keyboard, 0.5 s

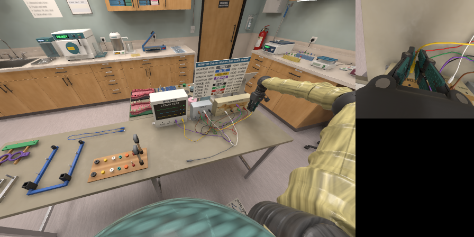R 598 612 784, -1 100 1, -97 -1 -25, 11. Base. Head -16 42. Camera 1517, -1 67 74, 100 2 0

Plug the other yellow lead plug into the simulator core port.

> a3 r2 w1 x11
